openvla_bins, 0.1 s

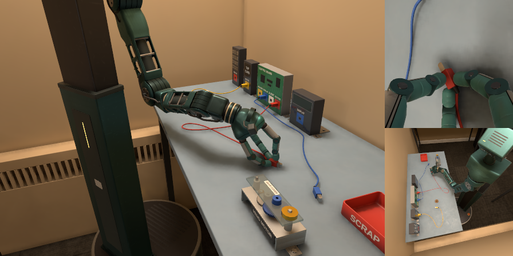R 220 84 796, 59 80 11, -69 43 59, 13, tips 0 -13 152, 14 8 153, -13 8 153. Base. Camera 461, -6 -89 -44

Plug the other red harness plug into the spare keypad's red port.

128 128 128 128 128 128 0 128 128 128 128 128 128 128 128 128 128 128 128
